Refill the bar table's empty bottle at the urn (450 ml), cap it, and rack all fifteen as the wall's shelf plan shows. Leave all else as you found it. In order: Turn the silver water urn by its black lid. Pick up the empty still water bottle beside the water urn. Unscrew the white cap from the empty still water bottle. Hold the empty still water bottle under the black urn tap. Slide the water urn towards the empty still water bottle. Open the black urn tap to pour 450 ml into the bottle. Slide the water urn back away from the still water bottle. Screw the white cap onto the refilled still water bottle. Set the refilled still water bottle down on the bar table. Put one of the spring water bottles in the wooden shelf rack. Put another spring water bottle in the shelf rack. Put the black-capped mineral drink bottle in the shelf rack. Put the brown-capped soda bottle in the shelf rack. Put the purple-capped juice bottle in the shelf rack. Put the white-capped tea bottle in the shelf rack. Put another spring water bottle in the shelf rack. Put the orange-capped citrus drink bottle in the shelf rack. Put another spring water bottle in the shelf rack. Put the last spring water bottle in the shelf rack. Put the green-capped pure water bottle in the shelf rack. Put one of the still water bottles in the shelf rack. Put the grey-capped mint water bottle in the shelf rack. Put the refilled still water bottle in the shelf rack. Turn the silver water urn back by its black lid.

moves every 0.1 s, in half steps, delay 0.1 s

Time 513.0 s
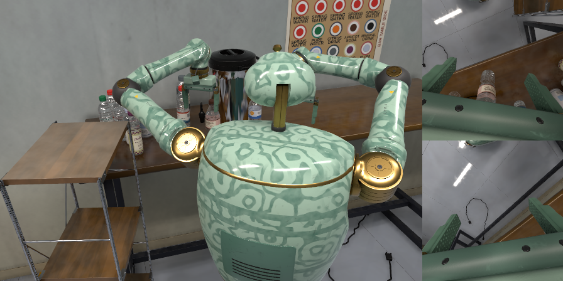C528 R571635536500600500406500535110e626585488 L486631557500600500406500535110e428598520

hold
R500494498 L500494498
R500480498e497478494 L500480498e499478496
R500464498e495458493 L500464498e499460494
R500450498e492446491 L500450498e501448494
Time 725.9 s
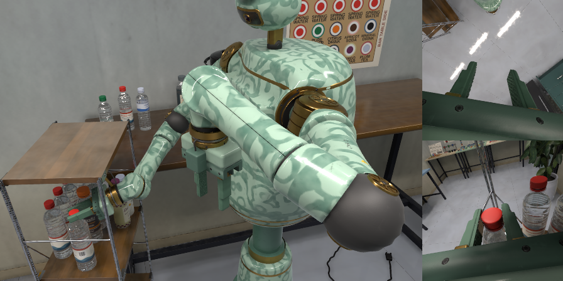C528 R382673459408524468467500595029e465633536 L496605384500600500567499426050e542570332

R398496497
R413500498
R443508499500500502500
R474514500
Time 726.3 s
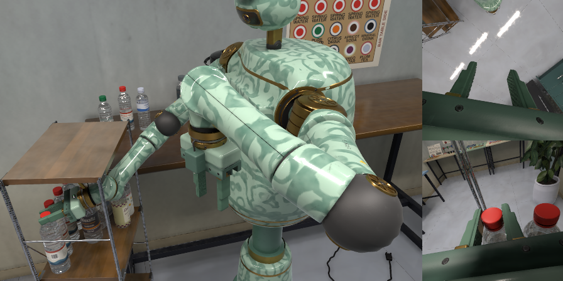C528 R360674458408524468467500594029e459625515 L496605384500600499567499426050e542570332

hold
hold
R501502504
hold
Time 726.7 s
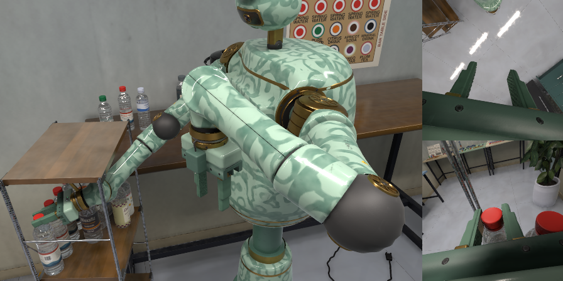C528 R358675458408524468467500594029e459625510 L496605384500600500567500426050e542570332

hold
R502504500500500498515
hold
hold
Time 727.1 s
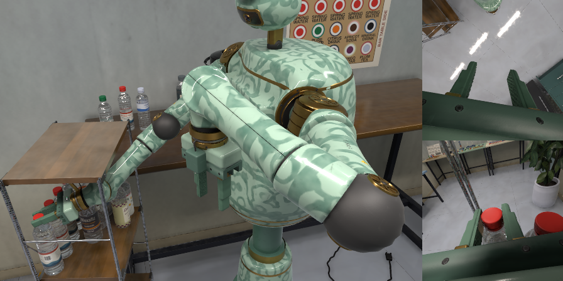C528 R358676458408524468467499594044e459625510 L496605384500600500567500426050e542570332

hold
R504500501
R523494506
R541488515
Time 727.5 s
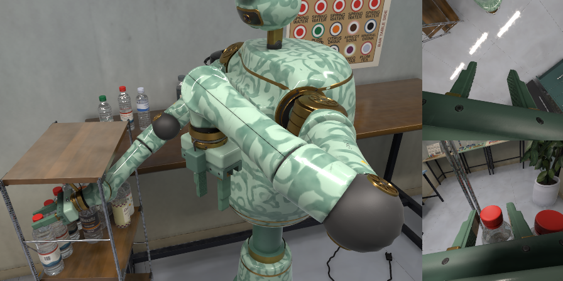C528 R358676458408524468467500594044e459625510 L496605384500600500567500426050e542570332

R562482530497504509500
R582482543495512521500
R599482557493520532500e557554578
R606480566492522538500e567554562
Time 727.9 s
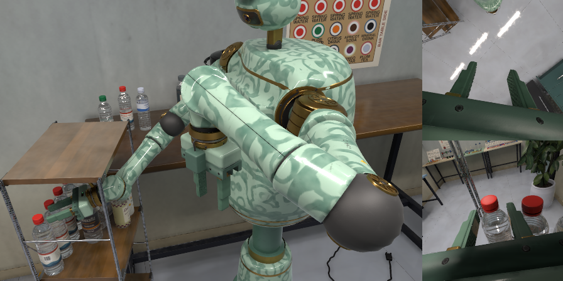C528 R373673465405516474473499596044e467635534 L496605384500600500567500426050e542570332

R605480574492520536503e571546561
R599482581493514530500e566532570
R592482590495508519500e559514588
R585482597497502509500e554492605
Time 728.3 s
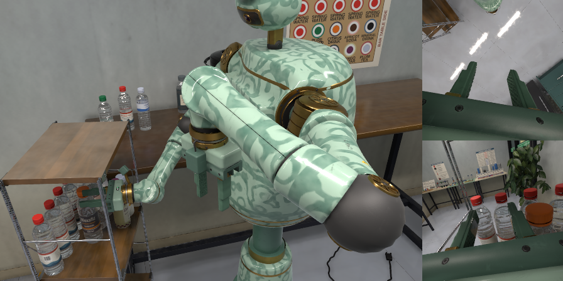C528 R394669481401494485485499599047e480642550 L496605384500600500567500426050e542570332

R581482600499498504500e551474609
R579484600498494502500
R579484600500494500500
R578484601500496500500
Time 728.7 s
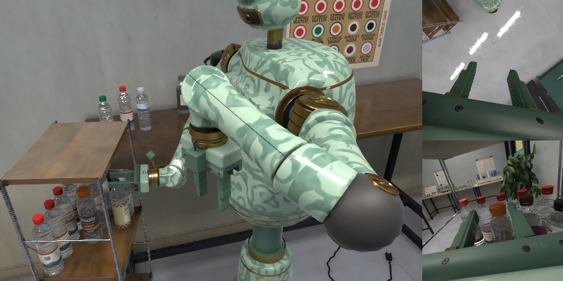C528 R409666500402492484484500599047e488637568 L496605384500600500567500426050e542570332

R574482601
R566482605500500500500
R552482607500504500500
R534482610498508498500
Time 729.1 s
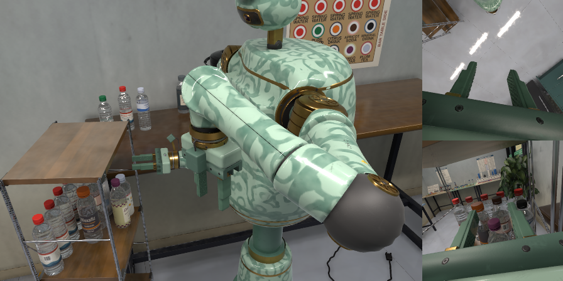C528 R426662524402494482482500598047e499620590 L496605384500600500567500426050e542570332

R518480610498514498500
R503478615500522498500e504436534
R485478620500528498500e494440525
R470478623499534496500
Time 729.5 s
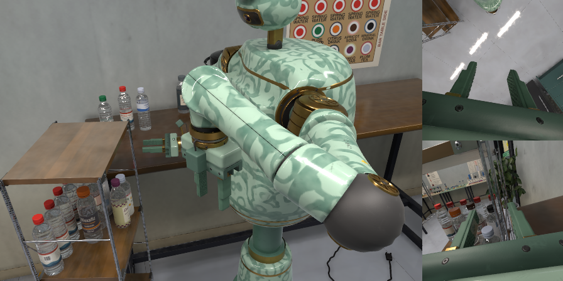C528 R429659545401495491491501600047e501609596 L496605384500600500567500426050e542570332

R458476625499538496500
R452476626499542494500
R448476628497542494500
R448476628497542496500
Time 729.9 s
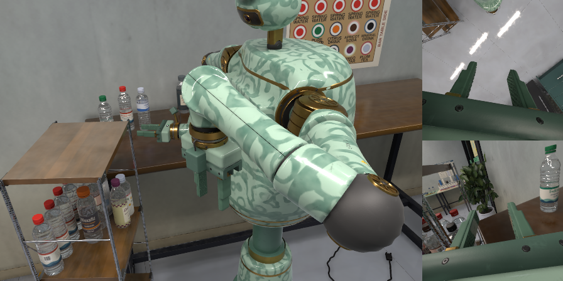C528 R419654574402500520520502598047e499596600 L496605384500600500567500426050e542570332

R448474628499544496503
R450474626499544494500
R452476626499542494500
R452476626497542494500
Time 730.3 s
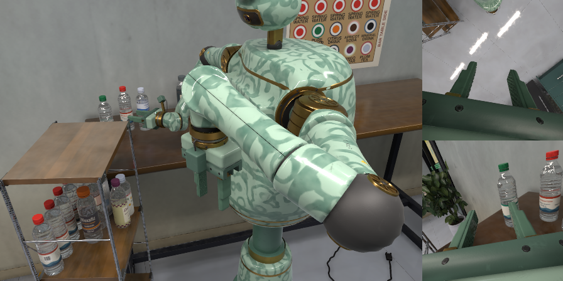C528 R408649600412503548548501588050e496593600 L496605384500600500567500426050e542570332

R454474625497542492500
R457470623494542491500
R464464615490538489500
R471458608486532488500
